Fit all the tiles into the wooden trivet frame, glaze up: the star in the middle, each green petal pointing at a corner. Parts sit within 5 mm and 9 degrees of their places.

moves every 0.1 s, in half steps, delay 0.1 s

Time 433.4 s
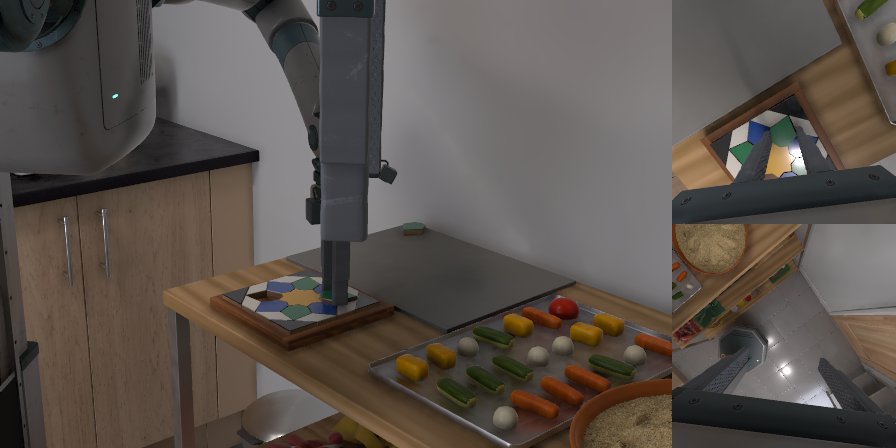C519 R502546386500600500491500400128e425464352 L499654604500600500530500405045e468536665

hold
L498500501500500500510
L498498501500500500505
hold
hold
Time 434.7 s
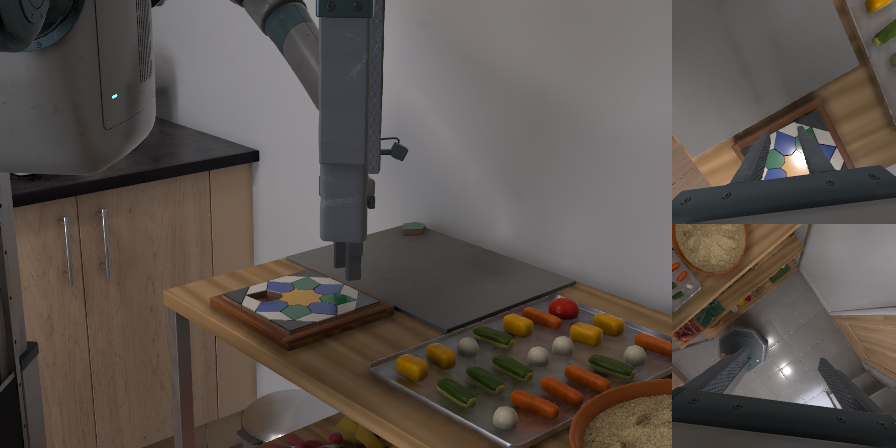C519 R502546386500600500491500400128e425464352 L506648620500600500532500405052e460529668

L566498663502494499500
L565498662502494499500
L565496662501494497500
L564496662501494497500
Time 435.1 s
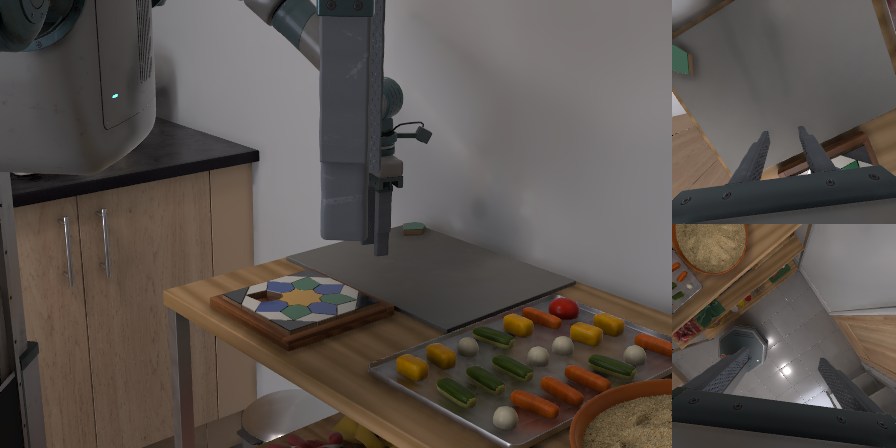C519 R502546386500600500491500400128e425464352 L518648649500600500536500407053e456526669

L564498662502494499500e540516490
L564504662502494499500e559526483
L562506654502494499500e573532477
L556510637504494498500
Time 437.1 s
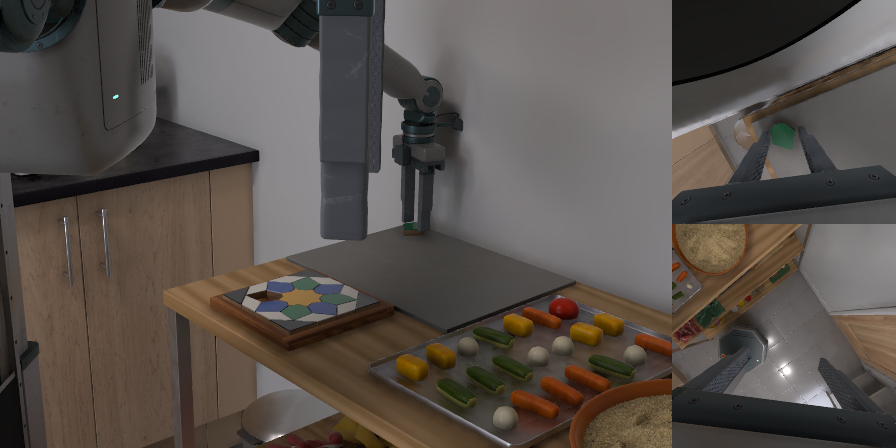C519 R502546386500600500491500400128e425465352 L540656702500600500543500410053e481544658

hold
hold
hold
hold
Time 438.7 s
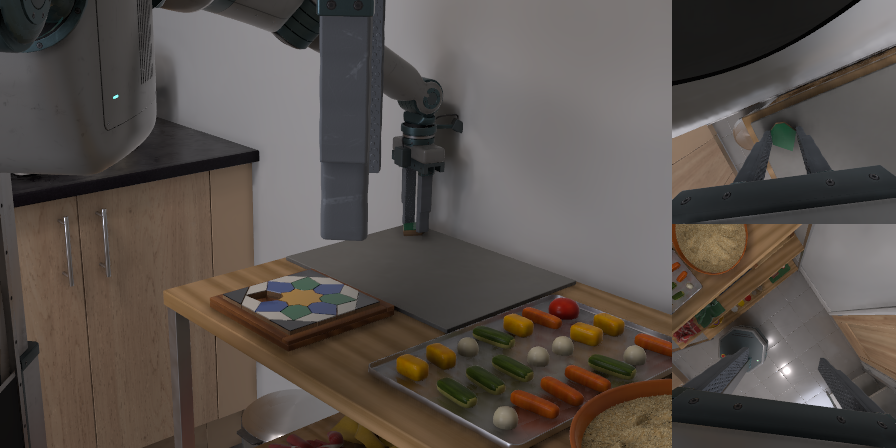C519 R502546386500600500491500400128e425465352 L540656702500600500543500410045e482545657

L497476499
L496456495
L479448474500506500500
L460454448499514498500
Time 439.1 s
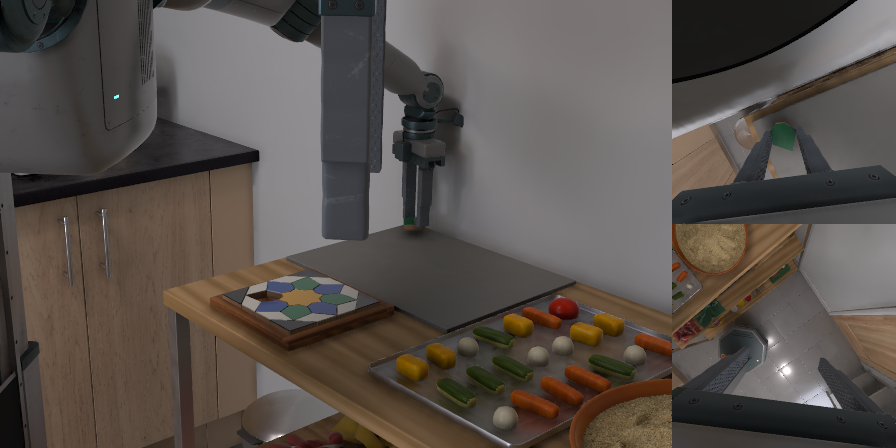C519 R502546386500600500491500400128e425465352 L540652701500600500543500410045e480542659

L439468418499522498500
L427482397499528498500
L417494380498532501500
L410498370498536501500
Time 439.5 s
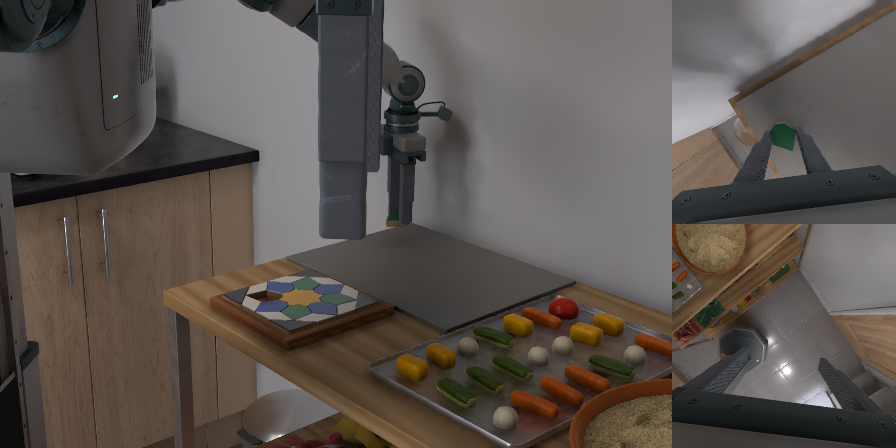C519 R502546386500600500491500400128e425465352 L529647687501600501530501405045e465530667

L404498362498538501500
L400498359498538501500
L399498357496538502500
L398500358496538502500
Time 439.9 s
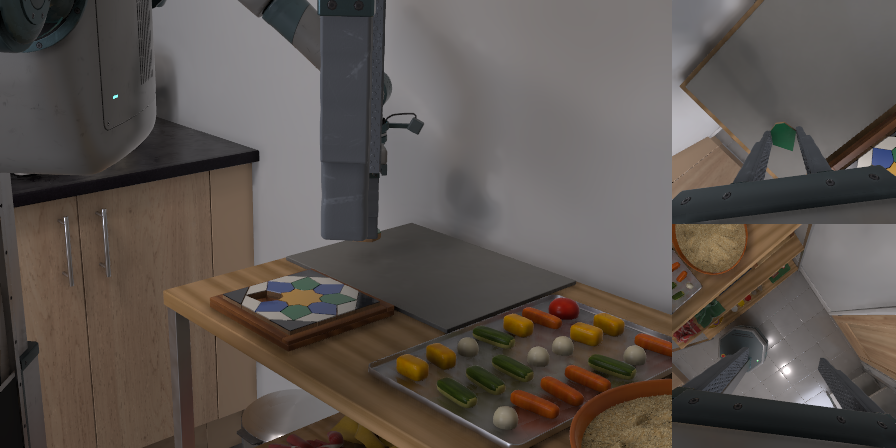C519 R502546386500600500491500400128e425464352 L513647663501600501507501400045e450523670

L398500360498538501500
L400500359498538501500
L400502359498538501500
L400504359499538503500
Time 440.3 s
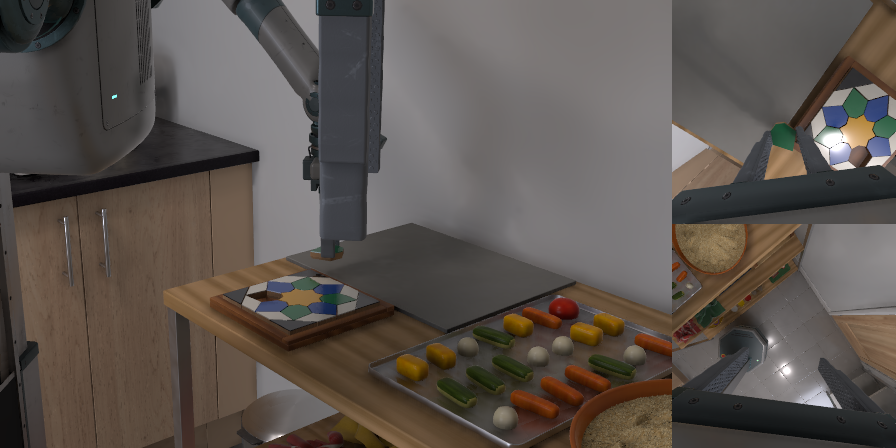C519 R502546386500600500491500400128e425464352 L495647638501600501484501401045e444520671

L403506365498538501500
L409508373498536501500
L423510393498530501500
L441510417498522501500
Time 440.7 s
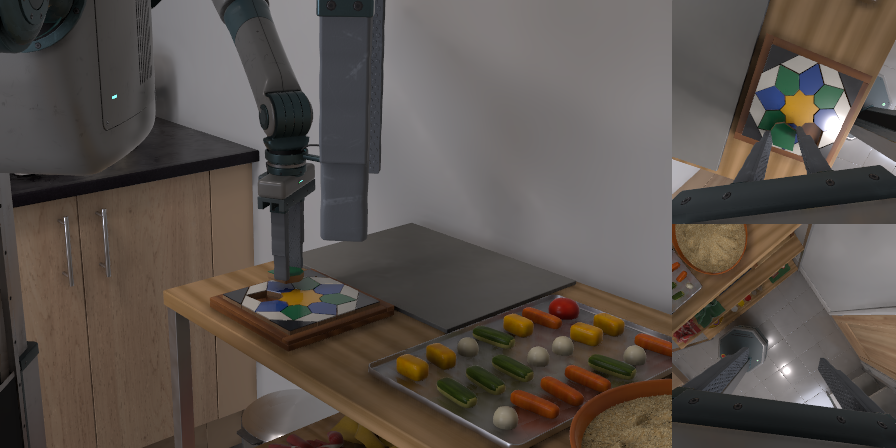C519 R502546386500600500491500400128e425464352 L478649615501600500461501408045e448523671

L462506447498514501500e534528493
L481504474
L494500492
hold
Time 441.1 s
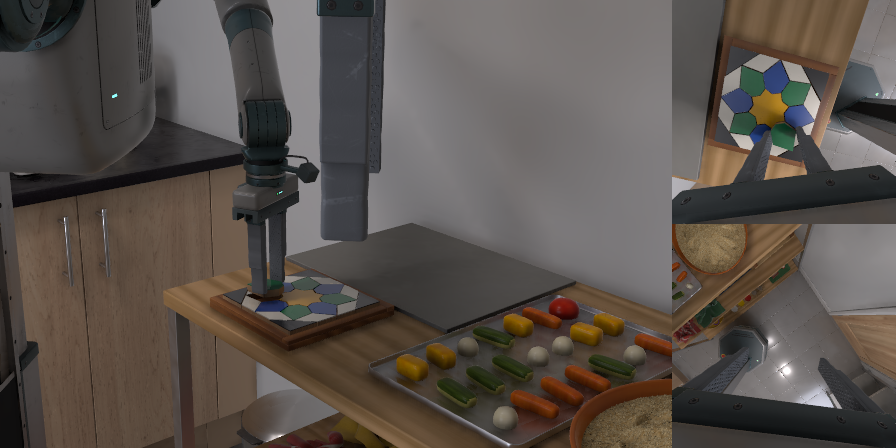C519 R502546386500600500491500400128e425464352 L472650606501600500454500411045e453529669

hold
hold
L496504502502500499500
L495508503503502501500
L495512503
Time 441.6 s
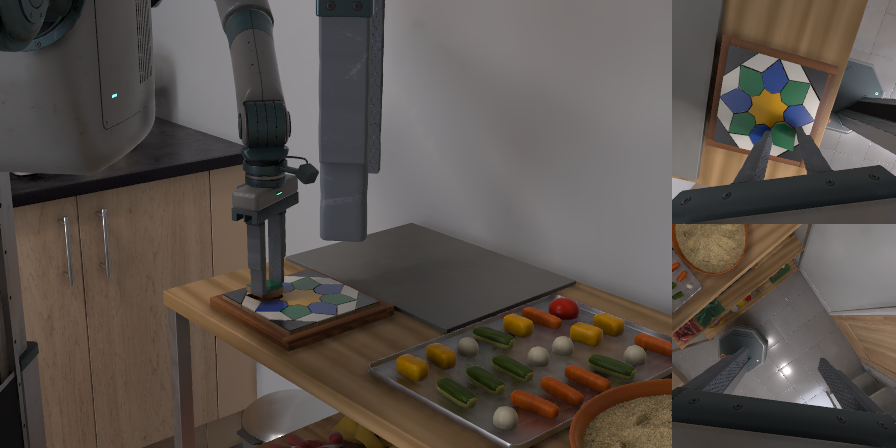C519 R502546386500600500491500400128e425464352 L472651606501600500454500411045e454529669

L496514502
L498514501
L498512501
hold
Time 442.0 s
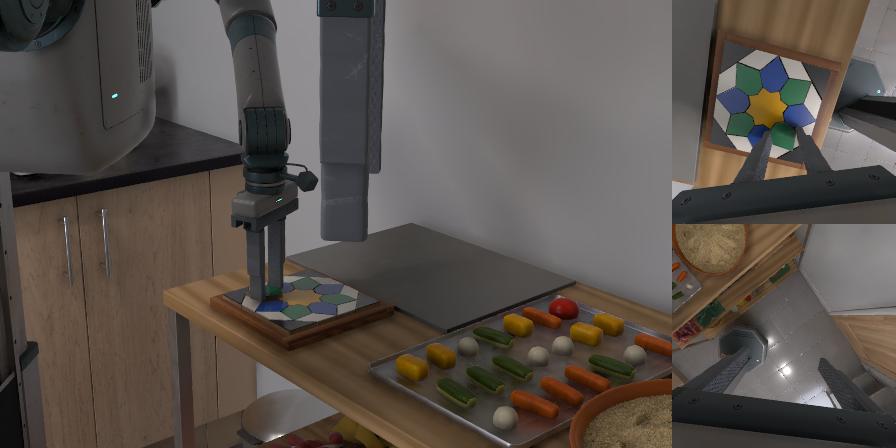C519 R502546386500600500491500400128e425464352 L472653606500600501453500412045e456531669

L497504499
hold
hold
hold
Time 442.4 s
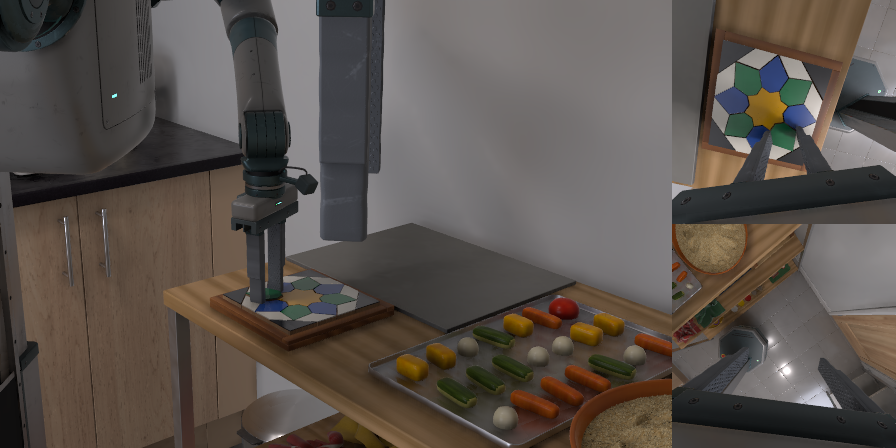C519 R502546386500600500491500400128e425464352 L471654606500600501453500412045e456532669

L498498501500500500510
L498498501500500500505
hold
hold
L497498499
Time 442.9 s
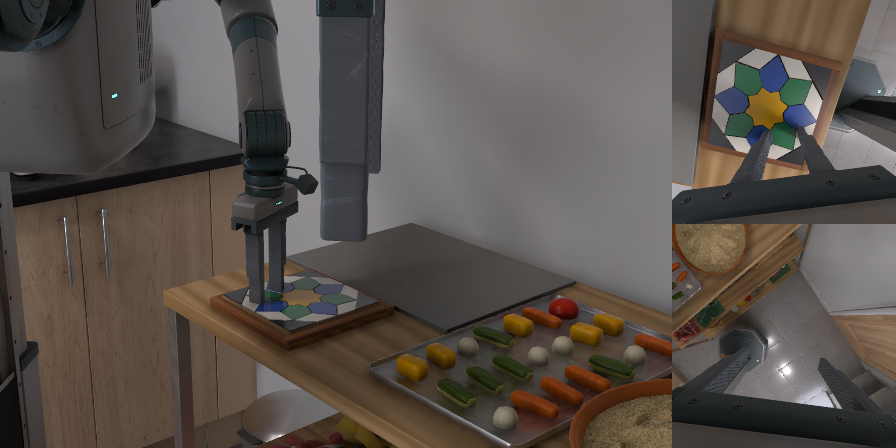C519 R502546386500600500491500400128e425464352 L471654606500600501453500412050e456532669

L497490499
L501476502
L518458514
L537442527499498498540
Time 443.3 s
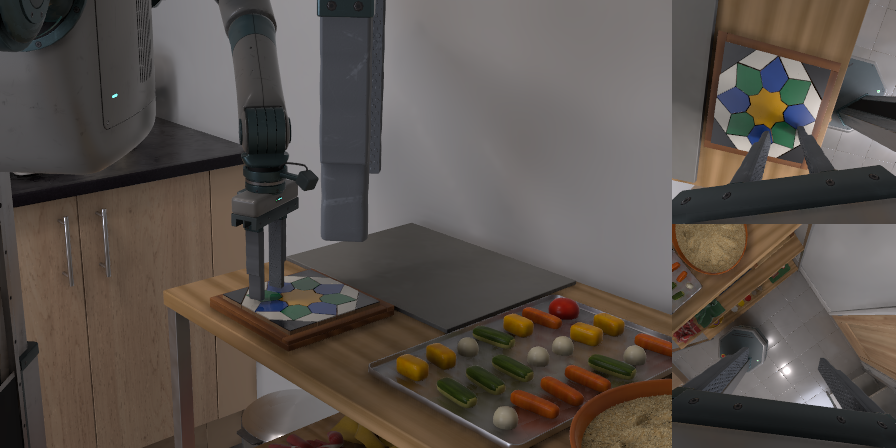C519 R502546386500600500491500400128e425464352 L472652606500600501453500412050e455531669

L560424542499498498540
L572410550499500498540
L578404554500500500524
L575408551500500500500
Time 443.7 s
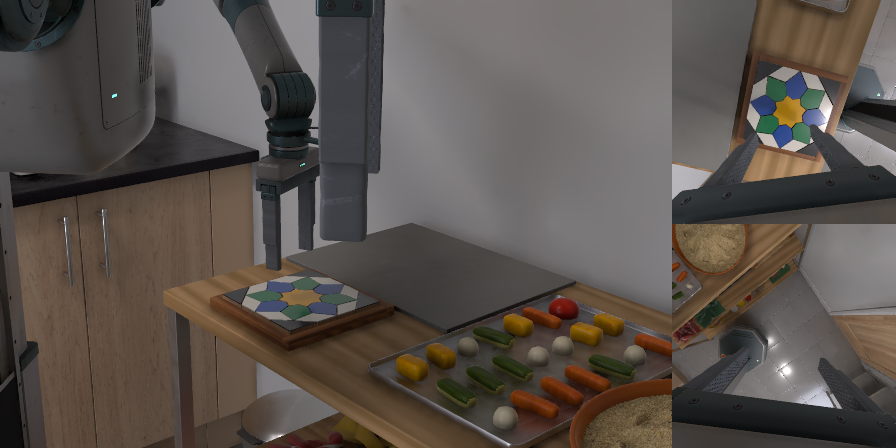C519 R502546386500600500491500400128e425464352 L483638614500600500454500411108e446522671

L564422543
L548440531
L526466518
L511484508
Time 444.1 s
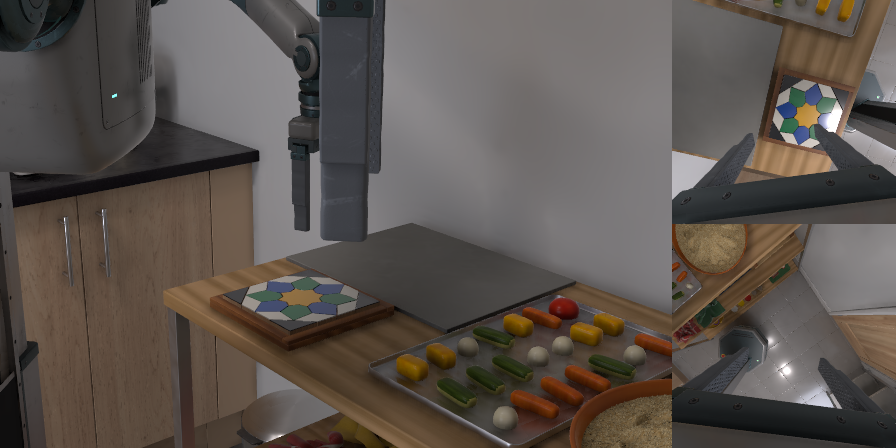C519 R502546386500600500491500400128e425464352 L494625621500600500454500411110e439517672

hold
hold
hold
hold
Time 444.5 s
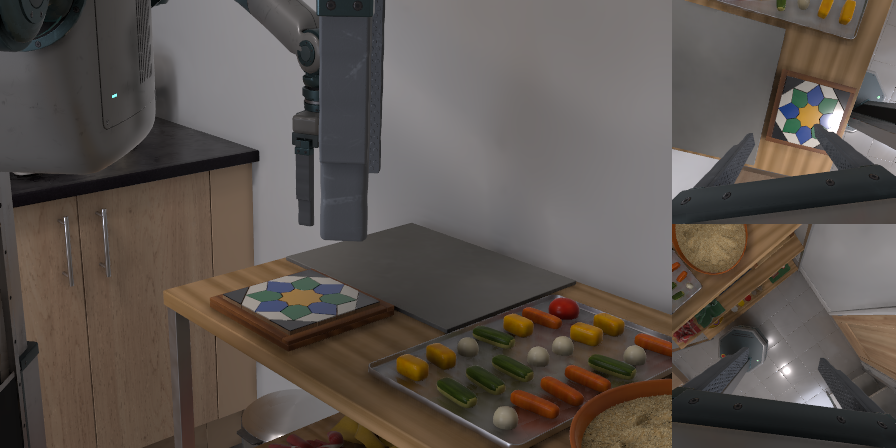C519 R502546386500600500491500400128e425464352 L494624622500600500454500411110e438516672

hold
L498500501
hold
L498500501
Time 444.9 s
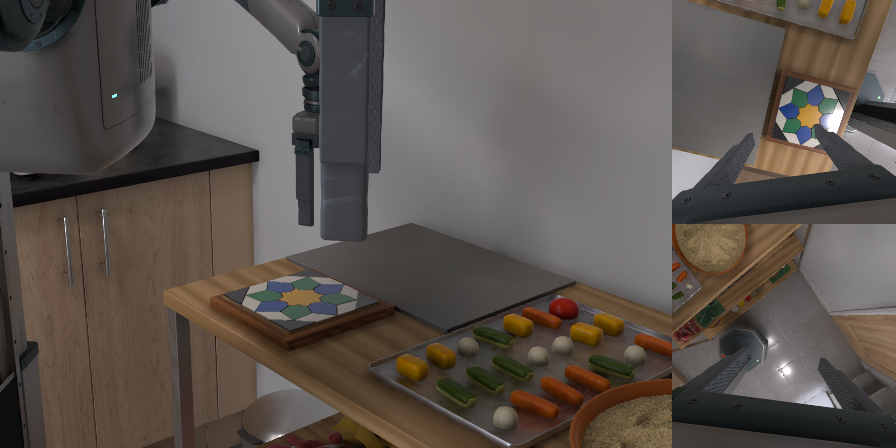C519 R502546386500600500491500400128e425464352 L494624622500600500454500411110e438516672

L498500501
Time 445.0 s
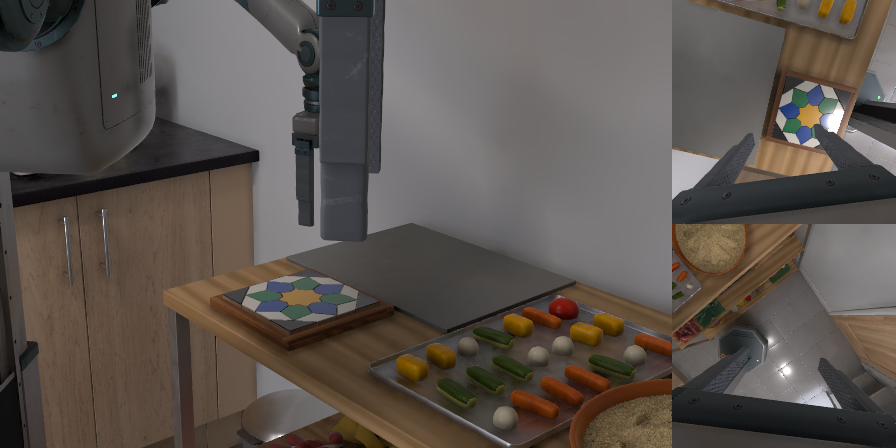C519 R502546386500600500491500400128e425464352 L494624622500600500454500411110e438516672

hold
hold
hold
hold
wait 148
done
